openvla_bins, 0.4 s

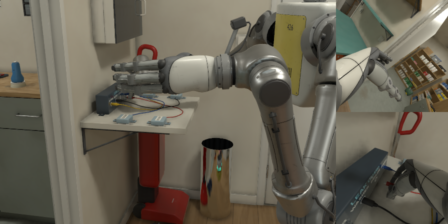R -183 -69 1743, -36 86 35, 20 -29 93, 0, tips 18 40 122, 19 62 124, 7 49 67, -11 47 60. L -51 -89 704, -75 -10 66, 66 -25 71, 104, tips 9 10 133, 25 -112 135, 6 -113 135, -11 -113 131. Base. Camera 489, -1 -95 -30

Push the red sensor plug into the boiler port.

109 127 131 128 137 129 0 128 128 128 128 128 128 128 128 128 128 128 128 128 128 128 128 128 128 255 128 128 128 128 128 128 128 128 128 128 128 128 128 128 128
